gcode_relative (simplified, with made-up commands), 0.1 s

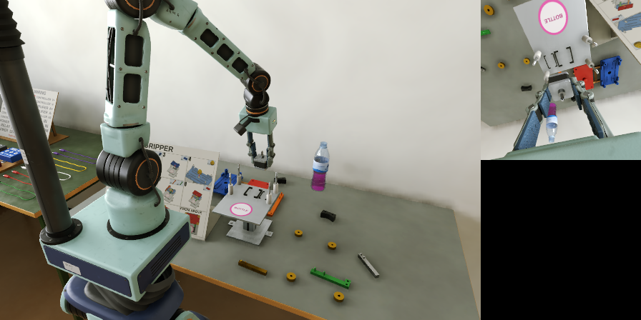R 408 -183 275, 27 -1 -96, 3 100 0, 41. Base. Camera -459 -486 743, 81 35 -46, 40 -92 0

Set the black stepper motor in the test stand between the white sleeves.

G91 G1 X-1.1 Y3.1 Z-21.8 A0.1 B0.0 C0.6 S30.6
